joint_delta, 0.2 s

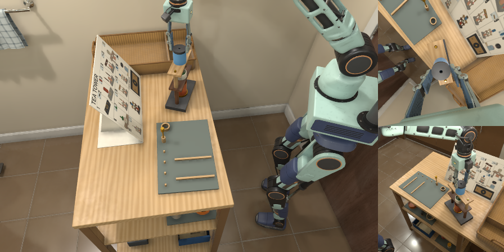R joints -10 44 -22 67 16 71 75, 639 -28 292, 0 0 -100, 100 6 0, 54. Torso joints 441. Base. Camera 308 851 969, 19 -58 -79, -95 -31 0

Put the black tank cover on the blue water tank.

R500500500500500500500514
